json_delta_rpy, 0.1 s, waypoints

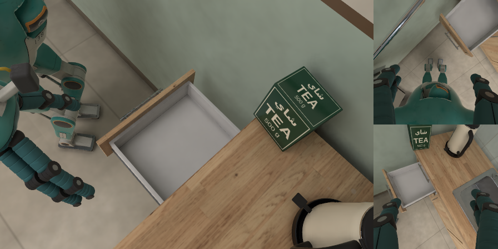R 434 -479 1231, 56 -2 -83, 30 -93 22, 126, tips 0 -75 146, 12 74 147, -12 74 147. L 373 10 1189, 0 0 -100, 0 -100 0, 126, tips 0 75 145, 12 -74 147, -12 -74 147. Camera 571 -591 1608, 4 37 -93, 100 4 6

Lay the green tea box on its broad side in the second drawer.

{"right": {"position": {"x": 2.4, "y": 0.6, "z": -13.7}, "rotation": {"roll": -0.1, "pitch": -0.3, "yaw": 0.0}}, "left": {"position": {"x": 1.5, "y": 1.0, "z": -13.4}, "rotation": {"roll": -0.1, "pitch": -0.2, "yaw": 0.1}}}
